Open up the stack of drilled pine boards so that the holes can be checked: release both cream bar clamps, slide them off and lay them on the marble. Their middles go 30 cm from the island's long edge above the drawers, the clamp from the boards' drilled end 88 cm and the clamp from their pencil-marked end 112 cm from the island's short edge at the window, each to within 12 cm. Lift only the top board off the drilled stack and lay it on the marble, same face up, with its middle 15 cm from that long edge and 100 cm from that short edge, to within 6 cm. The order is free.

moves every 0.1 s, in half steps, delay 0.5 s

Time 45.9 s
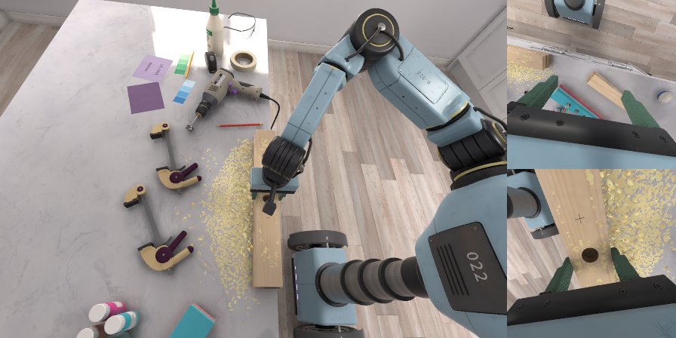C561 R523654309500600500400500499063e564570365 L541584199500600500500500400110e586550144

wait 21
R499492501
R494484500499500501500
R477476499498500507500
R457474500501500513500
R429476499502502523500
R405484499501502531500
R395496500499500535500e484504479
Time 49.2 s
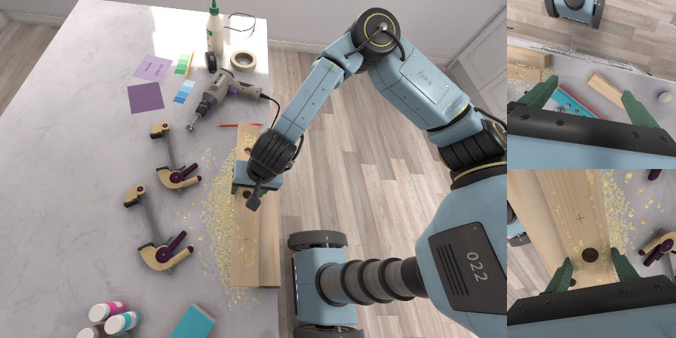C561 R505648309481598500402481500063e563569363 L541584199500600500500500400110e586550144

R473544500501500507500
R489536499
R500526500
R506516500499500499500
R514510501499500493500
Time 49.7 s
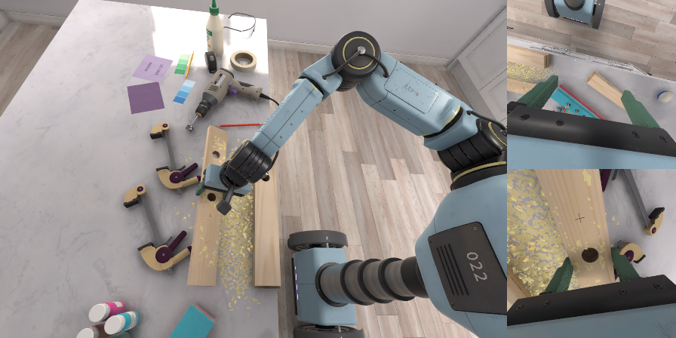C561 R482657309457590500410457500063e557577358 L540583199500600500500500400110e586550144

R524508500501500486500
R535510501500500476500
R543512500500500470500
R545510500500500470500
R545510500500500473500
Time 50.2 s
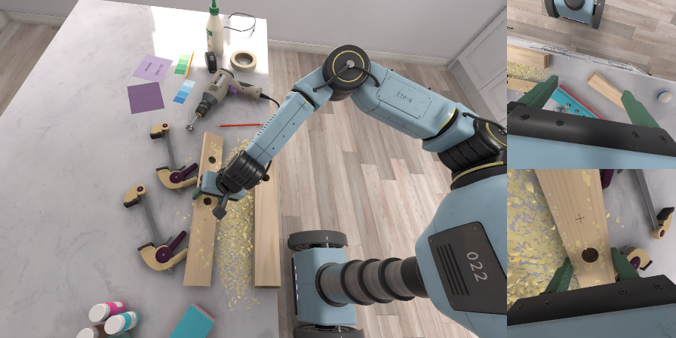C561 R480665309455590500410455500063e555583355 L541584199500600500500500400110e586550144

R540510499500500476500
R533508500500500476500
R520508501500500479500
R507508499500500482500
R503506500501500486500
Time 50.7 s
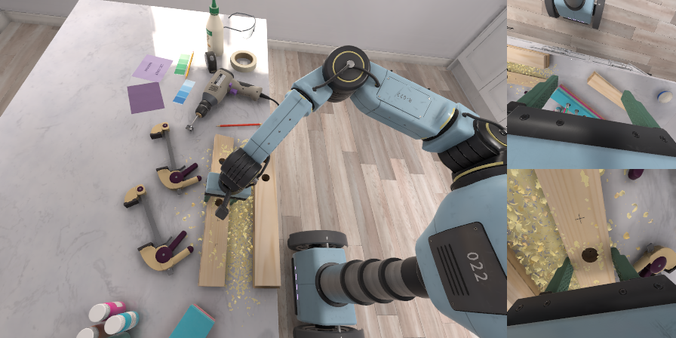C561 R490666309477597500403477500063e554584355 L541584199500600501500501400110e586550144

R500504500500500492500
hold
hold
R500502500500500500500
hold
